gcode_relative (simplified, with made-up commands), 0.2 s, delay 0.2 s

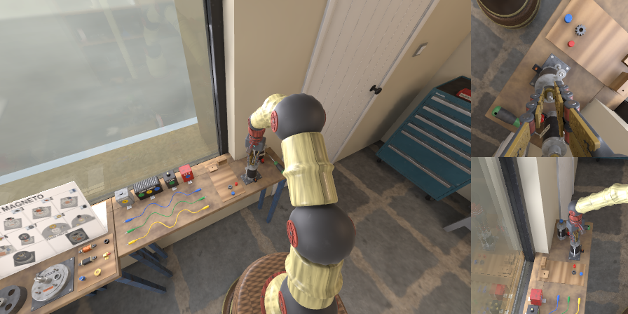R 655 -79 156, 0 0 -100, 60 80 0, 18. Camera 54 172 952, 63 -16 -76, -24 -97 0

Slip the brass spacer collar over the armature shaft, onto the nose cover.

G91 G1 X0.0 Y0.0 Z0.0 A0.0 B0.0 C0.0 S28.8
